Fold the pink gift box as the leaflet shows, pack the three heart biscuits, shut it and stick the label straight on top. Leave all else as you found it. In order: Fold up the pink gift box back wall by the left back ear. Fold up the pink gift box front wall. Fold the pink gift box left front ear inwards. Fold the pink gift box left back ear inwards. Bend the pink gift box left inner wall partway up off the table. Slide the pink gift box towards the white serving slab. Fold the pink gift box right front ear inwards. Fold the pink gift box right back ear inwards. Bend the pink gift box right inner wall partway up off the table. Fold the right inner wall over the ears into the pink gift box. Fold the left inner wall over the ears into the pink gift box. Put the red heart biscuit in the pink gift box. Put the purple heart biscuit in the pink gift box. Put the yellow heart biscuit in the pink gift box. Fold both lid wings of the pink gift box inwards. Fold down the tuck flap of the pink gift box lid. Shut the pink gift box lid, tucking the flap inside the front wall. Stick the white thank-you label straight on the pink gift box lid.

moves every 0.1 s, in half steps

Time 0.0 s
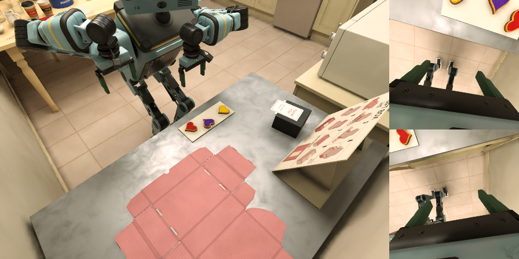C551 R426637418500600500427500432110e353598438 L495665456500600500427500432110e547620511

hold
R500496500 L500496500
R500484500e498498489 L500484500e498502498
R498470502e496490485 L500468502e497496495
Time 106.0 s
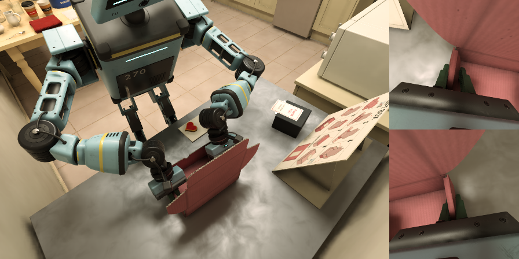C551 R482687314532583455418501443009e389627342 L529686348531583453418499443026e553641438

L511502503503498497506
L511496503
L510496501503498497506
L509498503503498497506
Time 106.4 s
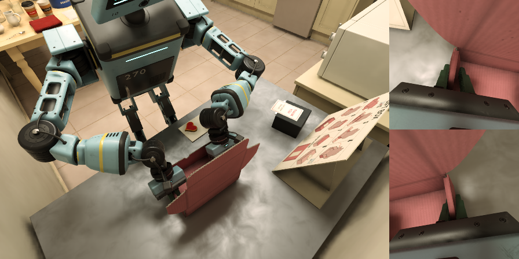C551 R482687314532583455418501443009e389627342 L530686348531583454418499443023e553641438

L507498501500498497506
L507498501500500497506
L507500501501500499506
L507500501503498497506
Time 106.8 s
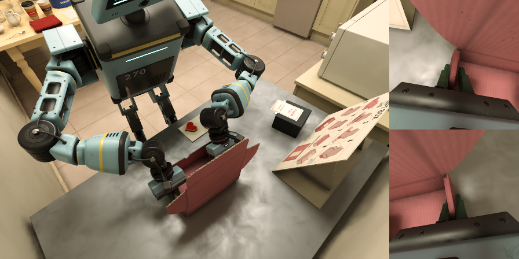C551 R482687314532583455418501443009e389627342 L530686348531583454418499443021e553641439

L506500500503498497506
hold
L506500500500500497506
L506496500500500497504
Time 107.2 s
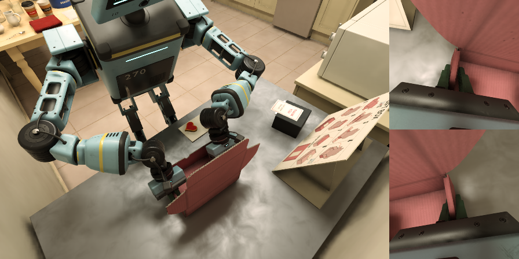C551 R482687314532583455418501443009e389627342 L530686348531583454418499442019e553641438

L506492500
L503492500503500497504
L503494500
L503498500500500500504
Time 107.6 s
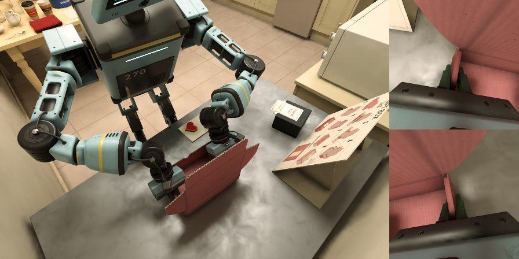C551 R482687314533583455418501443009e389627342 L530685348532583455418500442015e553641438

hold
L501498499500500497504
L501498499
L499498499500500500504
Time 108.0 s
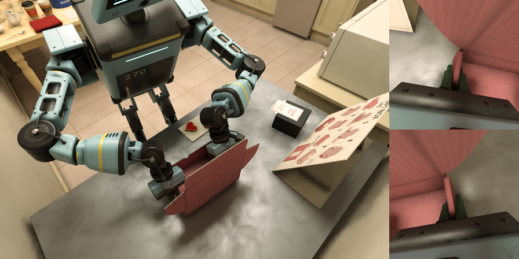C551 R482687314532583455418501443009e389627342 L531684349533583455418500442010e553641438

L499510499
L499532499500500500504
L500540500e497512503
L499542501
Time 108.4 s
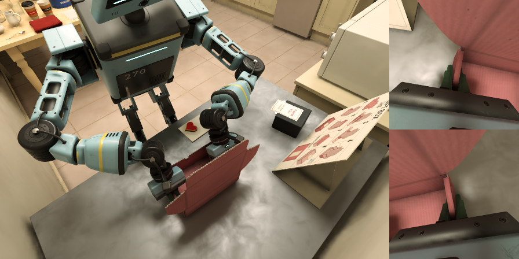C551 R481687314532583455418501443009e389627342 L531687348533582454418500442010e552641438

L500542500
L500540500
hold
hold
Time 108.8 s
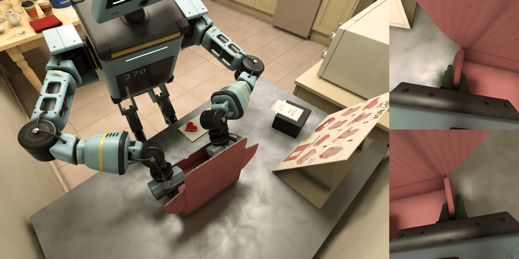C551 R481687314532583455418501443009e389627342 L531688349533583455419500442010e552642438

L500532500499500499511
L501522501500500497500
L504510501501498493517
L507500501503498489500
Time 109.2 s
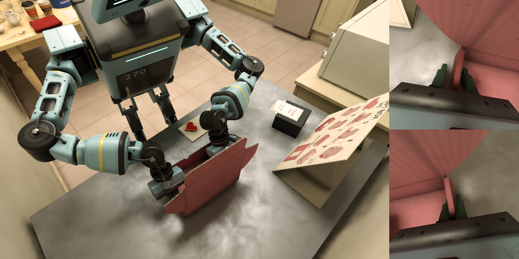C551 R481687314532583455418501443009e389627342 L531688349534584457419503441036e552642438

L509504503505496486505
L509516503507494484500
L507526504507494484506
L507532504508496486500
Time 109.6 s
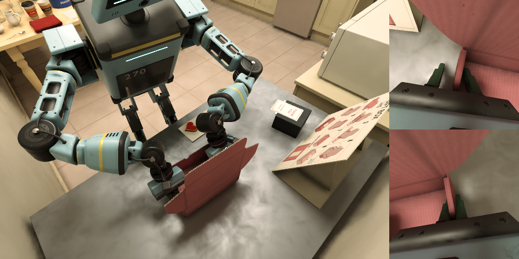C551 R481687314532583455418501443009e389627342 L533688350543582463421514440046e550641435

L507534504508496486504
L507534504507494484500
L507532504504494487500
L506532503
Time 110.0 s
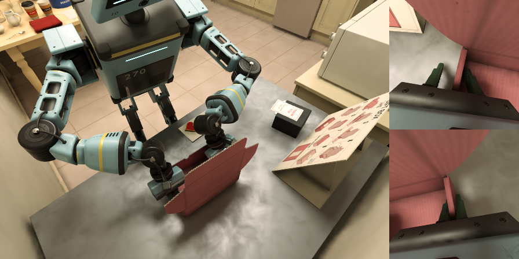C551 R481687314532583455418501443009e389627342 L533688351547582467423520440050e548640433

R497508497499498501527 L503526500497498494493
R497506494 L498516496492500503500
R496502493500498500527 L494506492486504512493e516502518
R496494493 L494494492485506513497
